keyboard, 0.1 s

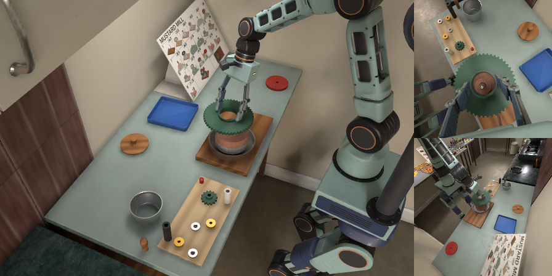R 78 872 985, -22 94 -26, -78 -1 62, 71. Base. Camera 1070, 0 72 70, 100 0 0

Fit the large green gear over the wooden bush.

> d3 f6 x10
